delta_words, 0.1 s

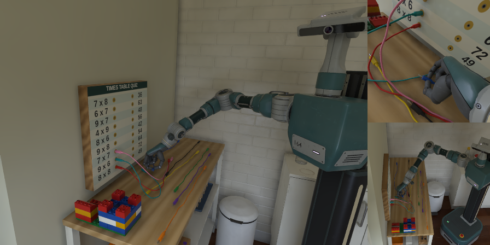R -123 491 921, 0 96 -29, -100 1 2, 0, tips 18 36 107, 19 55 109, 7 44 63, -10 41 57, -22 41 51. Base. Camera 511, 1 26 97, 100 -5 0

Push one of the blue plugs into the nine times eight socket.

R left 3 up 34 near 5 tipnear 6 cw 12 tipright 3t501511494i502490494m500500500r500502499l500501500 B500500500
